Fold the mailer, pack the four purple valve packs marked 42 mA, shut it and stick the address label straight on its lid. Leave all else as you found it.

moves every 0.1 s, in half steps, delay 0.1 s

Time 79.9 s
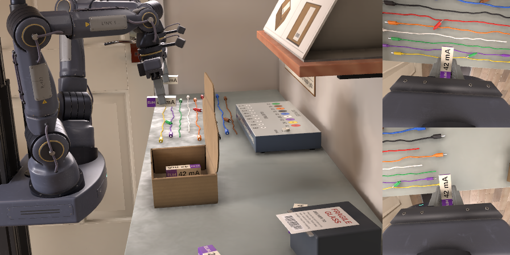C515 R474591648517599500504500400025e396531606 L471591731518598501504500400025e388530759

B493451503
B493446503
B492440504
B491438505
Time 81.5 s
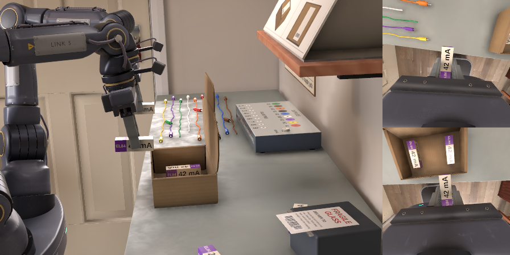C515 R467591543517599502509500400025e391531497 L460591626517598502509500400025e376530650

B493453503
B494461502
B496468502
B496474502
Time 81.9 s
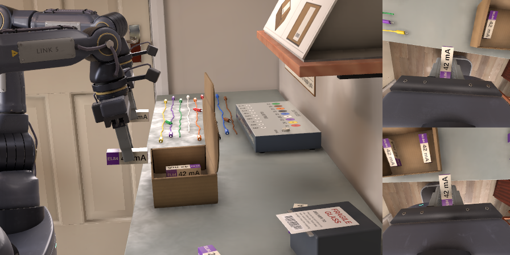C515 R466591525517599502509500400025e391531479 L458591607517598502509500400025e374530632

B497482501
B498490500
hold
hold
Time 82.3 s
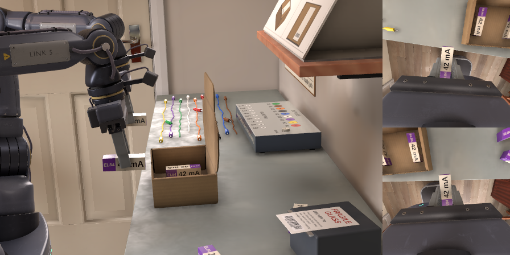C515 R465591519517599502510500400025e391531474 L458591601518598502510500400025e374530627

hold
hold
L511500480
L527500457
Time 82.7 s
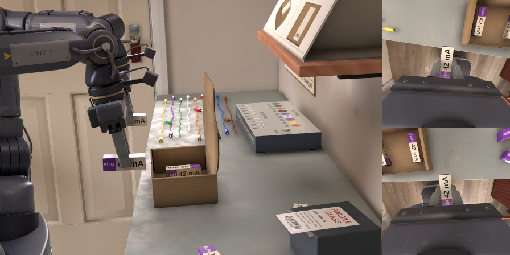C515 R465591519517599502510500400025e391531475 L458591601517598502510500400025e375530626

L546502428500500497500
L558502409
L565504399500500497500
L567506401501500496500
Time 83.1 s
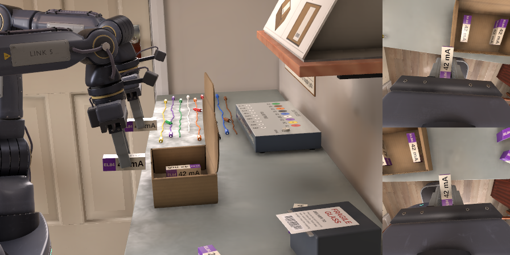C515 R465591519517599502510500400025e391531475 L471592582518598502510500400025e387528609

L567510412
L572520422498500496500
L568542454
L556562484
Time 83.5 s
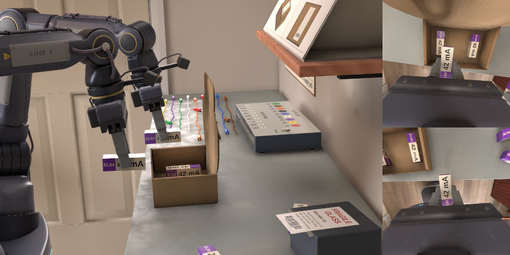C515 R465591519517599502510500400025e391531474 L484595567520598503510501400025e401531594

L534574502
L511576503
L500564503
L497550503
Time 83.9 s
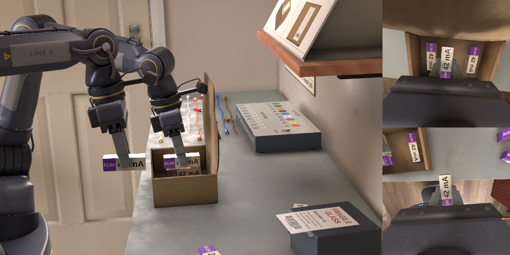C515 R465591519517599502510500400025e390531474 L491612567521598502510500400025e407534591

L497536503e507504487
L499522501500500500507
L497508500
hold
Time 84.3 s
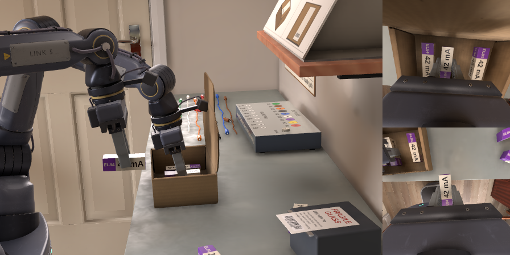C515 R465591519517599502510500400025e391531474 L491618567521598502510500400025e408535589

hold
hold
hold
hold
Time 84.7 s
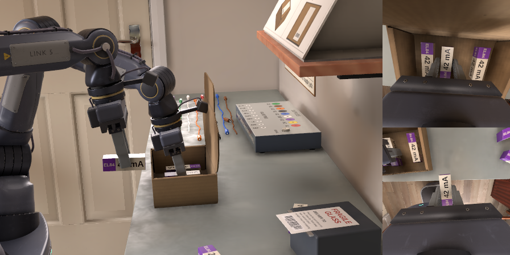C515 R465591519517599502510500400025e391531474 L490618567521598502510500400032e408535589

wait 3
L499494501
L499478501
R500498506 L497456500
R511500527 L492426500
R524502553500500497500 L484402502500502500503
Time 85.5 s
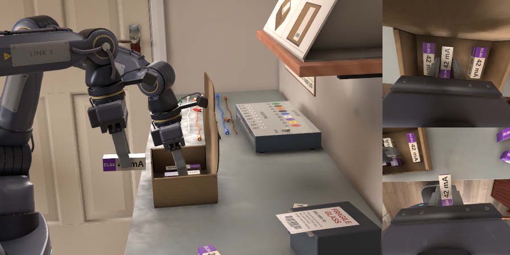C515 R466591520517599502510500400025e392531475 L490612567521598502510500400032e406533591

R540502588 L479398519500514497500
R552502613501500496500 L478406537501530496500
R558506622 L483428561501548493500
R562510617501498496500 L489440578500562492503
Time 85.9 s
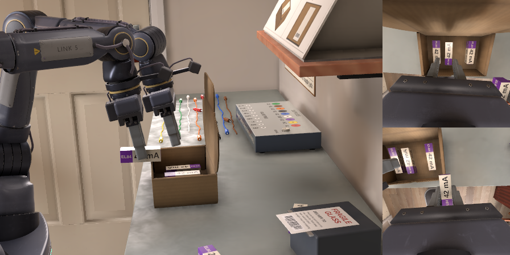C515 R475592539519598502510500400025e409531488 L486591572523597499495500400032e398530601

R567528589 L490448587500570492503
R568548553500500497500 L489448584503572491500
R552570524 L489450584501570490500
R530584506 L494452582501570490500
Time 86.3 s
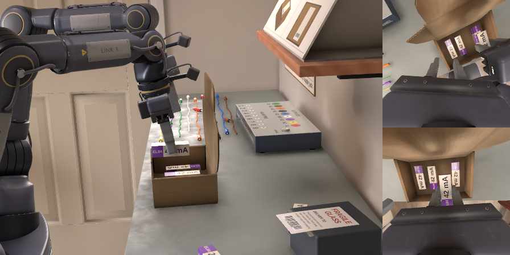C515 R489599556520598502510500401025e423536500 L484580590526596487447503415035e392529616

R510578498 L512462563503572489500
R500564497 L536476540503574489500
R499544499501500499500 L560492518501572490500
R499528499501500499507 L574502504503570491500
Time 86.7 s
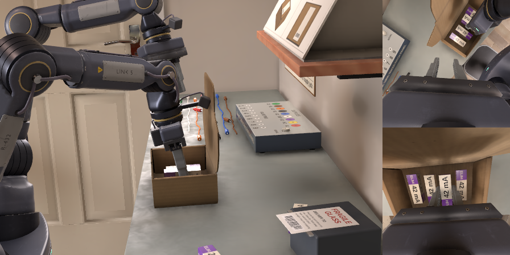C515 R491615557520598502510500401025e427538501 L489574602523594474412509453035e401532619

R500510497 L566506497503558491500
L549504497501542493500
R496498499 L524500498498522496500
hold
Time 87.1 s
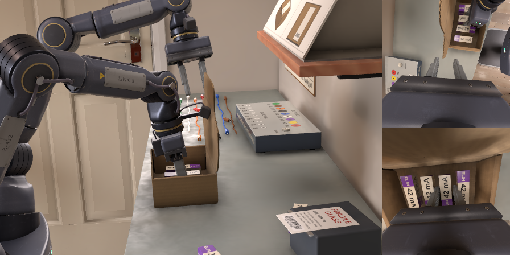C515 R492617557521598502510500401032e427538501 L502575602516593468402514489035e416539617

hold
R499494499
R500480500
R499458499
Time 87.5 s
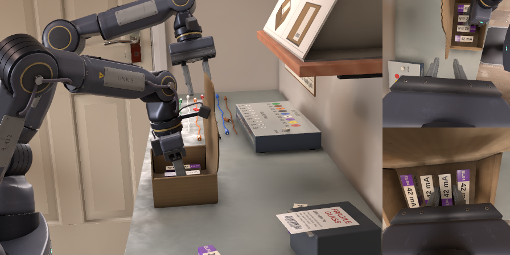C515 R491617557521598502510500401032e426538501 L502575602516593467401514490035e416539617

R490426499
R484402496500498500500
R483398481500484497500
R486410459500470497500
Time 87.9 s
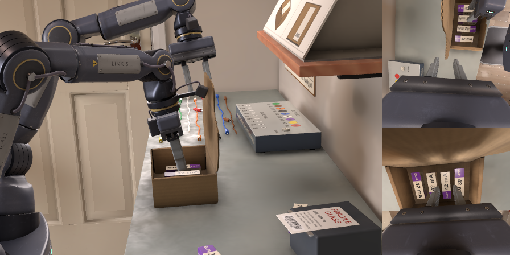C515 R490600556521598503512500401032e421535498 L502575602516593467401514490035e416539617

R495428435500450494500
R502442419500436492500
R505450414501430490500
R505450416501430490500
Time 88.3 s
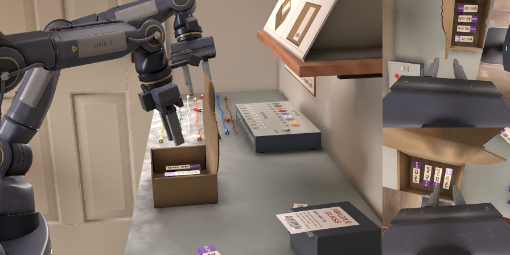C515 R489586542523597512549499413032e413533485 L502575602516593467401514490035e416539617

R506448415501428490500
R508452419501428490500
R525464439500428489500
R544478465500428489500
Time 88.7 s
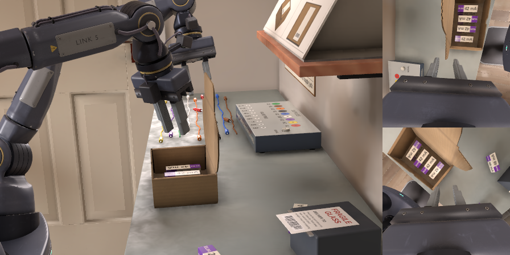C515 R491576524521595525585495448032e410534478 L502575602516593467401514490035e416539617

R566494494500426492500
R572502511500430492500
R561506514500446492500
R540504510501464493500
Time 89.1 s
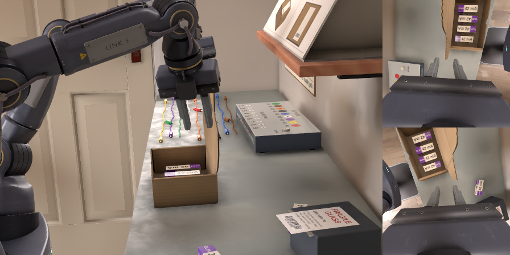C515 R506574523512593534599489497032e428542481 L502575602516593467401514490035e416539617

R520500505501480496500
R509498503500492497500
hold
hold
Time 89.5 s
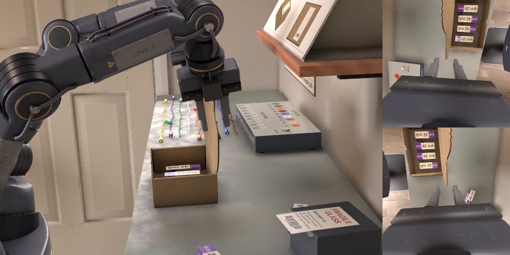C515 R510575524510593536598486510032e432544483 L502575602516593467401514490035e416539617

hold
hold
hold
R499514507500498500486 L500514497501500499483
R502528516 L500530494501498499500
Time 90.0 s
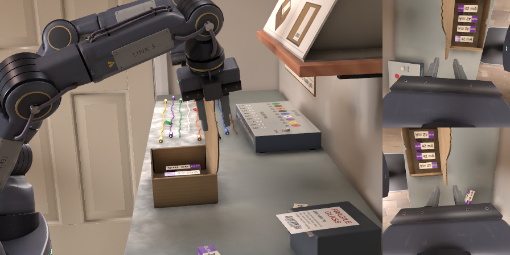C515 R510576525510593536598486510032e432544483 L502576602517593467402514490035e416539617

R503536520 L500536492
R499536518500498500473 L498532493500498500500e496496493
R486522509 L486520495500498500477
R475508501 L474508495
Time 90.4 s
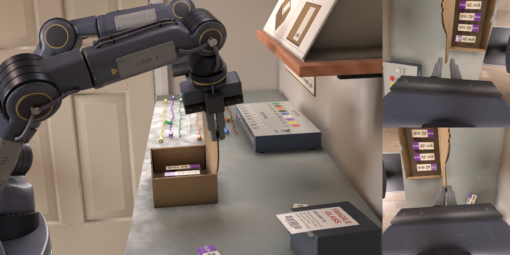C515 R509582528509593536598486512002e432544482 L501583600517593468402514489005e413538617

R480506501 L477500498
R489506500500504500500 L490500499500498500500
R489506500501520501500 L489500497497480500500
R479508502506542503500 L481502493494456500500
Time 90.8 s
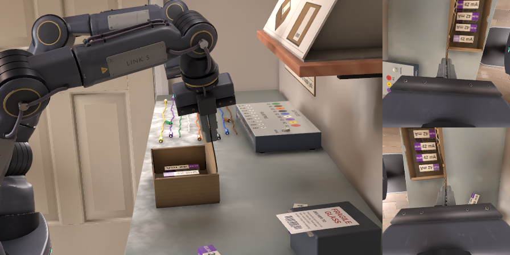C515 R507582528512593536599485505002e427541480 L498583600520593468403515482002e408535618

R469508506509566503500 L473502488490434499500
R463510509510584504500 L468504484487418499500
R462510517510590504500 L467504477486410500500
R464508521510592504500 L472502471486408500500
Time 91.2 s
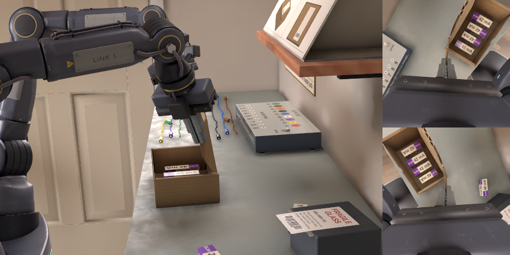C515 R500583529531590532586488450002e411534478 L492584597537590477428512432002e393530619

R468508528513594504500 L476502467486406500500
R471508533513594504500 L481502462487404499500
R480506533513586504500 L488500464487414499500
R482506530511576503500 L492500468489424497500
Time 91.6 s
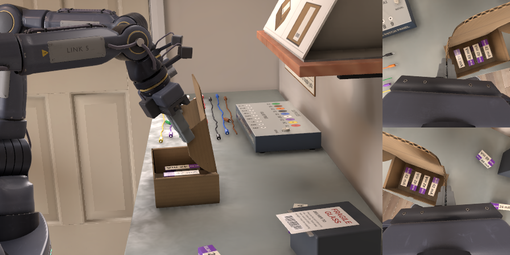C515 R495584535546588514536496407002e405531482 L489585590547588497487504401002e386528615

R481514520511552488500 L488508478493448485500
R475522512509534473500 L478516485496466469500
R470530502508518463500 L472522492499484460500
R472532498506506459500 L474526498502494458500
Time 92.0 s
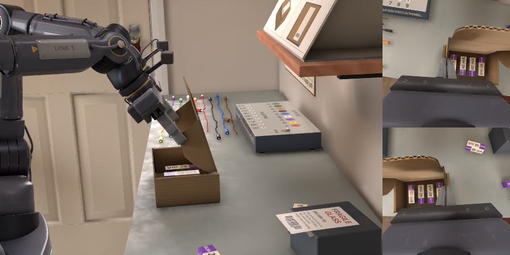C515 R491587539564577506509501400002e399530481 L485588586563577509515499401002e380528616

R474536495505502457500 L476530499503498456500
R477536495505502457500 L479532499505498457500e475502506
R480536495505502460500 L482530499506500459500e484498485
R484532496505500466512 L484528499505500463500
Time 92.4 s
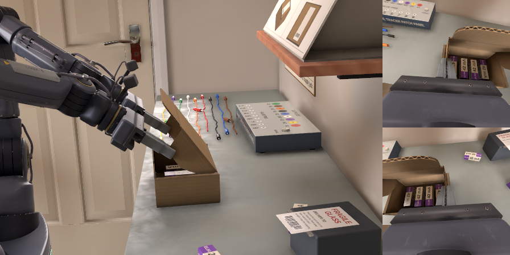C515 R486594538585552509509502400002e393531477 L481595586584553511514499401002e374528618

R490522499504500479500 L491516497501500476500
hold
hold
hold
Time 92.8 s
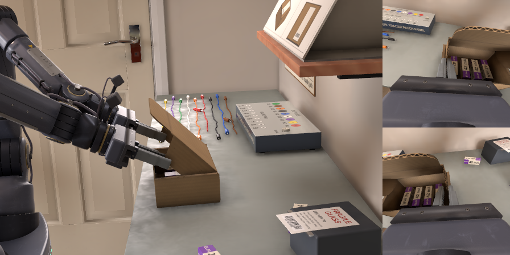C515 R485597538589544510509503400014e394530478 L480597585589544511514498401002e374528615

hold
R497498500
R484492499
R472484495497498500500
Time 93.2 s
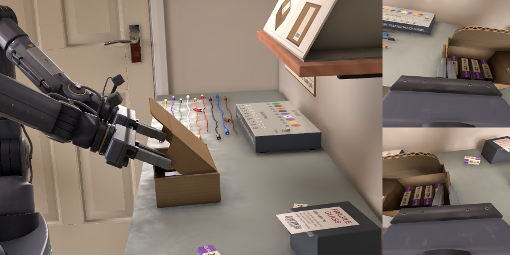C515 R484597538589544509509503400014e393530478 L480597585589544511514498401002e374528615

R467472488489488506500
R471464481481474515500
R482466478478468518500
R494470478476466516500
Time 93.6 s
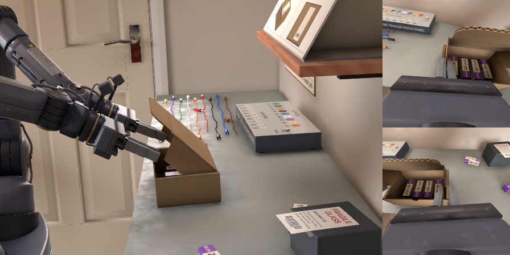C515 R479591534583553517524493403014e382533469 L480597585589544511514498401002e374528615

R499474480475466515538
R501472479472464518500
R501470482471462519500e504506487
R501470487472460521500e518502495
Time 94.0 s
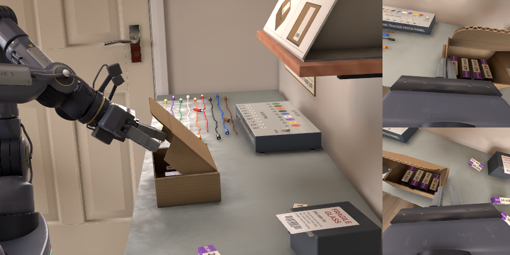C515 R479585529571566525549480415031e378535465 L480597585589544511514498401002e374528615

R504468498467454524500
R510464510462450525500
R513460518461446526500
R513458518460444528500
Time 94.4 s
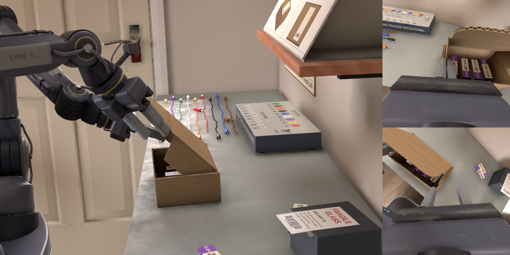C515 R481577530547584527579473445052e387531473 L480597585589544512514498401002e374528615

R515458517461446526500
R515458519461446526500
R511468541464452524500
R506480569469458521500
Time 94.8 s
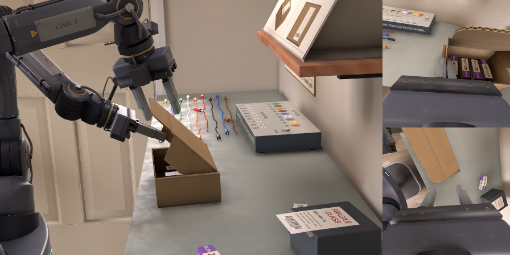C515 R484569536522596515597480486052e404529492 L480597585589544512514498401002e374528615

R505492596472464518500
R507504606478470515500
R511514587486480509500
R511520558494490503500
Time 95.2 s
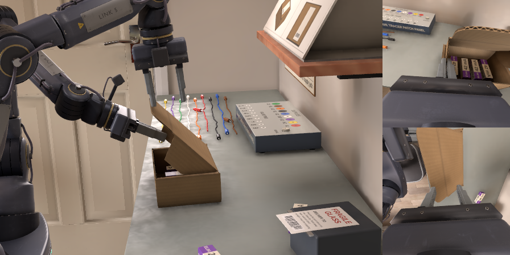C515 R486570556509600502599491510052e419535513 L480597585589544512514498401002e374528615

R496520524497498500500
R480522506
R474524498
R477532498
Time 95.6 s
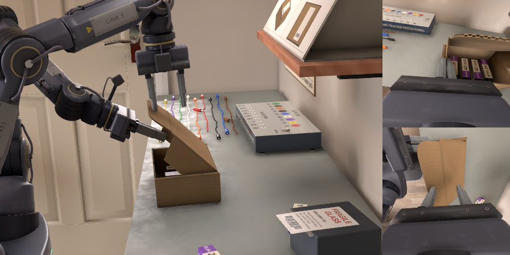C515 R484574559509600501599491511051e418534513 L480597585589543511514498401002e374528616

R483536498
R489540497
R496538499
R503534500
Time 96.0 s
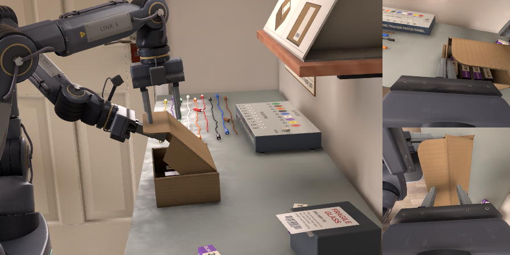C515 R482581559509600501599491511051e416533511 L480597585589543511514498401002e374528615

R507532501
R508528500
hold
R500506497
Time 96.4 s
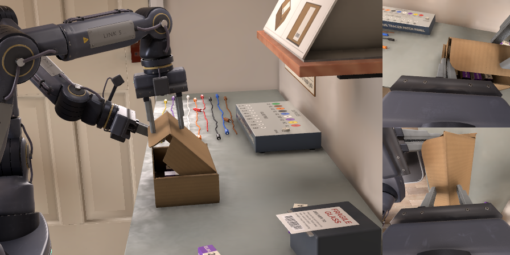C515 R483586559508600501599492512052e417534511 L480597585589543511514498401002e374528615

R494490497
R487476496
R484474496
R486480498
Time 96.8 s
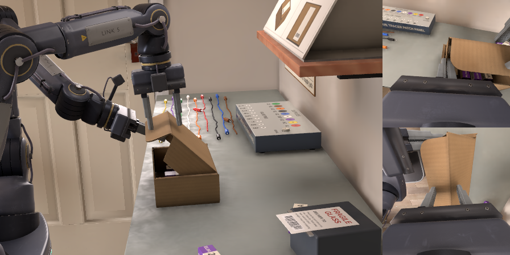C515 R482582559508600501599492512052e416533510 L480597585589544511514498401002e374528615

R490490499
hold
hold
hold
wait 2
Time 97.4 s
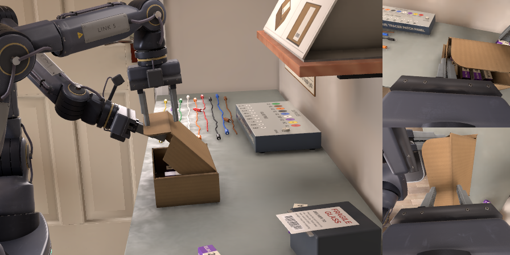C515 R481581559509600501599491511052e415533510 L480597585589544511514498401002e374528616

hold
hold
L499498499500500500512
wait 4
L497500500
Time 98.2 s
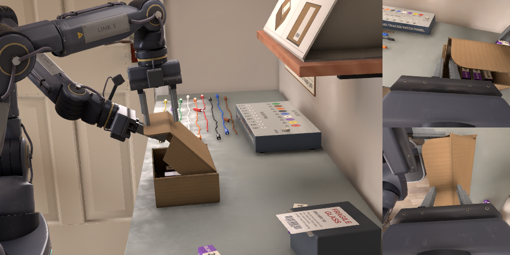C515 R481581559509600501599491511052e415533510 L480597585589544511514497401014e374528616

L489494500
L476484499500498503500
L471472511500498511500
L475464526499502527500
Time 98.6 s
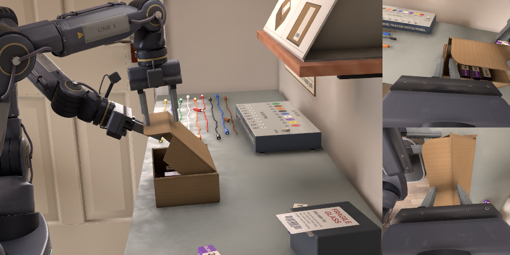C515 R481581559509600501599491511052e415533510 L476594586587547512515498401014e372529624

R499500499 L485464539497504541526
L502470541498508551500
L515474539500512555500
L528480532500516552500
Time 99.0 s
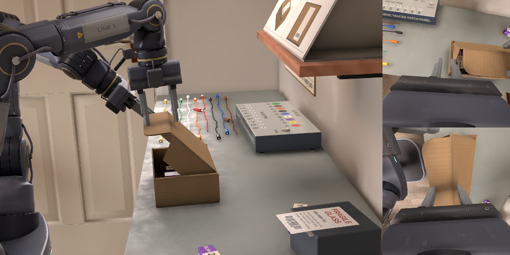C515 R481581559509600501599491511052e415533510 L476588595567574507510501401035e371532631

L543490522500520547500
L557500513500522541500
L568504507500530541500
L575506499501540540500
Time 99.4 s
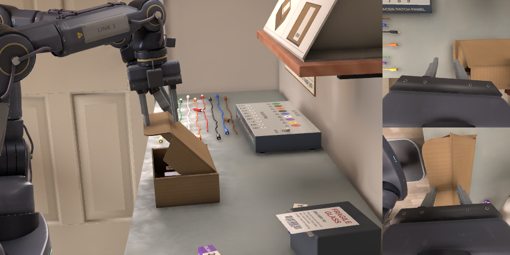C515 R481581559509600501599491511052e415533510 L487587599540592498494501400040e386528608

L576514484502552530500
L567522464503564511500
L560522452503570497500e575530485
L559522446501572493500e570534487
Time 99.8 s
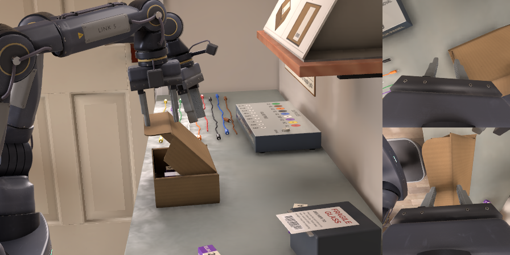C515 R481581559509600501599491511052e415533510 L502591593524596487452500412040e410534601

L559526446503572491500
L557526446503570491500
L548534435501568490500
L538550420501564487500
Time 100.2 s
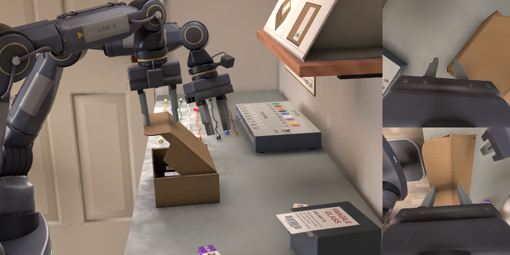C515 R481581559509600501599491511052e415533510 L515597581520595477415505448040e425543599

L522560410498558484500
L508558414498548484500
R496504499 L494542434498534487500
R496514499e494498503 L483522459498518493500
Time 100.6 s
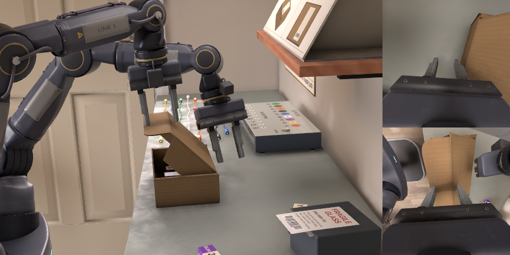C515 R481581559509600501599491511052e415532510 L518610563519593469403514481040e429547596

R497524500500500497500 L484504488
R499530501501500493500
R503532500502500486500 L494500500500500500500
R506530500504498476500
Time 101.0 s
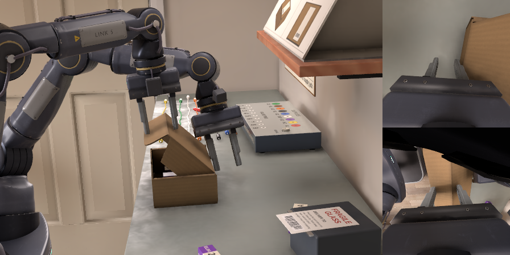C515 R480587559513599502598487511052e412531508 L516610562520593468403515483039e428546596

R510528501504500473500
R513526501501500479500
R513528501501500484500
R511528500501500487500
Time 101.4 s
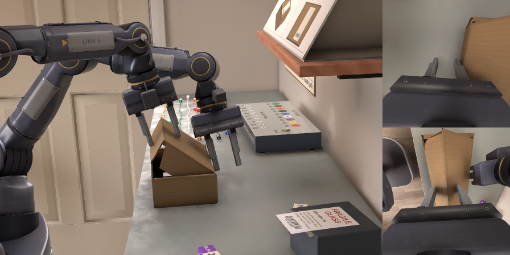C515 R482593559527596503595472511052e408530505 L516610562520593468403515484040e428546596

R508526500503500489500
R506526500501500490500
R500524500500500492500
R497524500500500492500
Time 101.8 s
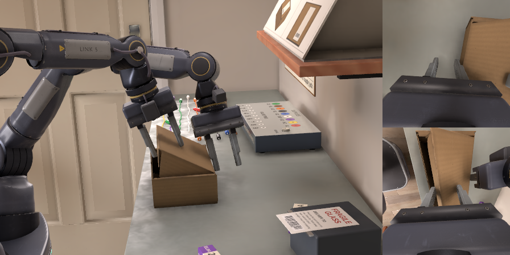C515 R483598559534594504593466511053e407529504 L516610562520593468403515484040e428546596

R496520499501500493500
R499514499500500497527
R490510499497500511500
R477510498495500528500
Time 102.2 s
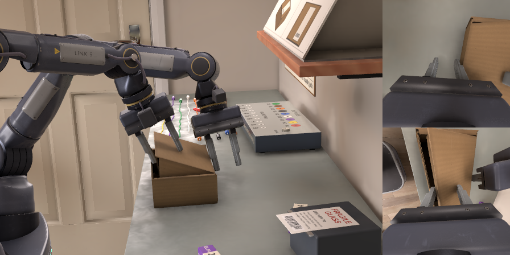C515 R482600559535594504593465511053e406529504 L516610562520593468403515484040e428546596

R473508496495500537500
R480502498495500537500 L497498500
R490508499497500530500
R492518500498500520500
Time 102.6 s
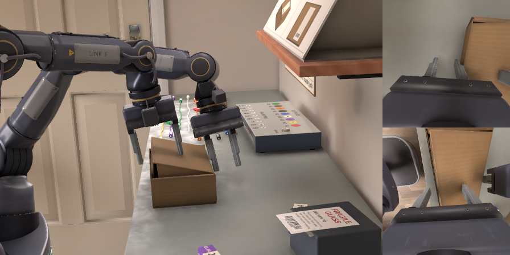C515 R479602558512599501599488511080e413531507 L516610562520593469403515483040e428546596

R492528500500500511500
R494528500
R494520500
R494506500
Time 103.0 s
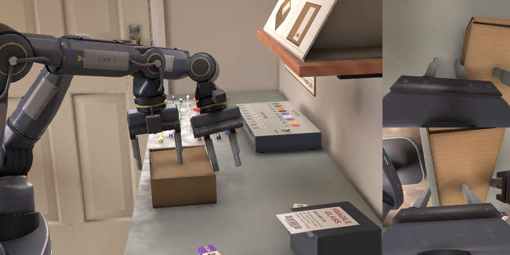C515 R478606558508600502599492511080e414532508 L516610562520593469403515483040e428546596

R496492499
R494468497 L500496500
R499448477501504501500 L500490500
R504442446504512501500 L501486501
